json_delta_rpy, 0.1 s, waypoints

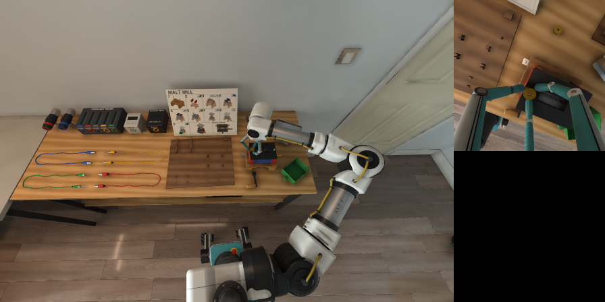R 584 -208 150, 0 0 -100, -20 -98 0, 26, tips 0 -18 199, 16 10 200, -18 10 200. Base. Camera 154 -16 976, 47 -6 -88, -13 -99 0

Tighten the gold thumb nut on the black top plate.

{"arm": {"position": {"x": -0.8, "y": 0.5, "z": -1.2}, "rotation": {"roll": -0.2, "pitch": 0.0, "yaw": 0.1}, "grip": 0.19, "thumb": {"thumb_x": 0.0, "thumb_y": -5.2, "thumb_z": 0.0}, "index": {"index_x": 4.3, "index_y": 2.6, "index_z": 0.0}, "middle": {"middle_x": -3.7, "middle_y": 2.3, "middle_z": 0.0}}, "base": {"forward": -0.1, "left": 0.1, "turn_left": 0.0}}
